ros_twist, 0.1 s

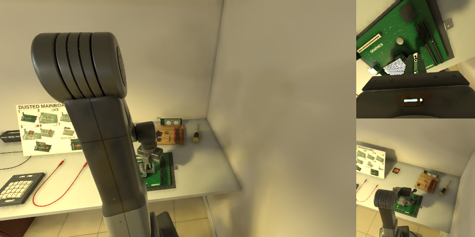R 350 -137 62, 0 0 -100, -74 -67 0, 8. Base. Camera -92 -42 651, 72 -39 -57, -48 -88 0

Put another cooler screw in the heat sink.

twist: {linear: {x: 0.003, y: 0.000, z: -0.031}, angular: {x: 0.00, y: 0.00, z: 0.00}}
gripper: {position: 0.000}
cmd_vel: {linear: {x: 0.000, y: 0.000}, angular: {z: 0.00}}
